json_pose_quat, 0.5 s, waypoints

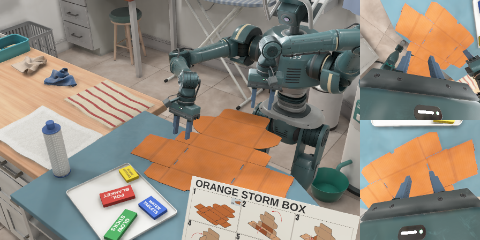R 588 -141 153, 25 0 -97, -1 -100 -1, 46. L 459 112 307, 7 -4 -100, 49 -87 6, 45. Base. Camera 1574 720 1086, -63 -55 -55, -64 77 -4
{"right": {"position": [0.588, -0.141, 0.153], "rotation": [0.002, -0.992, 0.003, -0.126], "gripper": 0.046}, "left": {"position": [0.459, 0.112, 0.307], "rotation": [0.026, 0.967, 0.253, 0.027], "gripper": 0.045}, "base": [0.000, 0.000, 0.000]}

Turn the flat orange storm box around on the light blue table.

{"right": {"position": [0.619, -0.119, 0.104], "rotation": [0.002, -0.992, 0.001, -0.129], "gripper": 0.000}, "left": {"position": [0.451, 0.116, 0.210], "rotation": [0.043, 0.900, 0.431, 0.043], "gripper": 0.000}}
